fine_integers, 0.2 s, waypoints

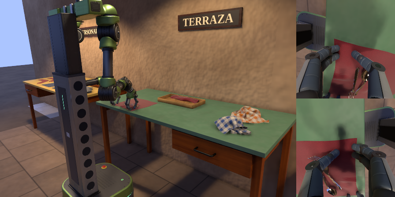R 340 -86 817, 0 1 -100, -100 6 0, 29, tips 0 -24 145, 12 23 146, -12 22 146. L 340 147 817, 0 0 -100, 99 14 0, 28, tips 0 23 145, 12 -23 146, -12 -22 146. Base. Camera -742 -1417 1355, 67 70 -26, 72 -70 -4
33979,-8566,81688,-21475,22839,62,2900,0,-2379,14525,1152,2260,14623,-1152,2201,14630,34038,14685,81685,20543,23756,17,2803,0,2281,14536,1151,-2256,14624,-1152,-2208,14627,0,0,0

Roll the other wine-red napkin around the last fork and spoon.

34340,-8664,81374,-21479,22856,66,2110,0,-1936,14525,1151,1868,14623,-1151,1756,14630,34461,14792,81573,20543,23756,10,2086,0,1827,14533,1152,-1861,14626,-1152,-1804,14632,2,7,0
